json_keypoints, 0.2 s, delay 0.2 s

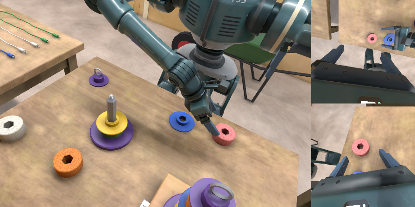R 326 155 95, -27 61 -74, 92 39 -1, 92. L 303 280 303, 0 0 -100, 0 -100 0, 110. Base. Camera 814 147 567, -65 -27 -71, -50 86 14
{"right": {"points": [358.0, 81.4, 184.3, 274.4, 133.1, 95.6, 377.8, 177.1, 94.9]}, "left": {"points": [302.8, 279.7, 423.0, 302.9, 214.7, 303.0, 302.8, 344.7, 303.1]}, "base": [0.0, 0.0, 0.000]}

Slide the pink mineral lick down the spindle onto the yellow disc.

{"right": {"points": [336.6, 110.1, 170.7, 255.1, 164.7, 81.7, 359.6, 205.8, 81.9]}, "left": {"points": [302.7, 279.7, 423.0, 302.8, 214.7, 303.0, 302.7, 344.7, 303.0]}, "base": [-0.1, 0.0, 0.000]}
